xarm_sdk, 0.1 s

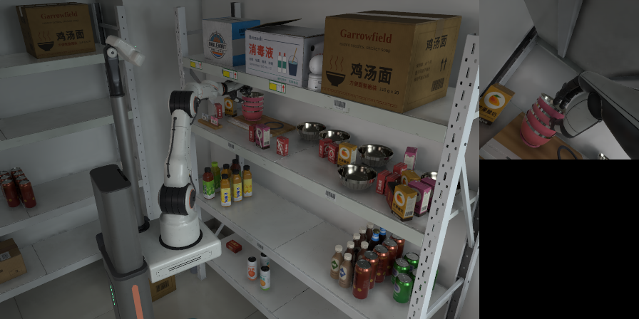R 698 541 159, 65 18 -74, 70 22 68, 34, tips 21 39 176, 34 94 178, 9 95 177, -14 58 93, -31 56 84. Camera -386 -1224 768, 46 78 -43, 85 -52 -3
arm.set_servo_cartesian([697.5, 540.8, 159.3, 137.5, 0.8, 106.4])
arm.set_gripper_position(214)
arm.move_thumb(21.2, 38.6, 176.4)
arm.move_index(33.9, 93.8, 177.8)
arm.move_middle(8.7, 94.6, 177.4)
arm.move_ring(-14.4, 57.5, 92.6)
arm.move_little(-30.8, 55.9, 83.9)

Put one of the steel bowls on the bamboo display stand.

arm.set_servo_cartesian([697.2, 540.3, 169.5, 135.2, 0.7, 106.3])
arm.set_gripper_position(215)
arm.move_thumb(21.3, 38.0, 176.4)
arm.move_index(33.9, 93.7, 177.8)
arm.move_middle(8.6, 94.8, 177.5)
arm.move_ring(-14.4, 57.5, 94.0)
arm.move_little(-30.5, 56.0, 84.1)
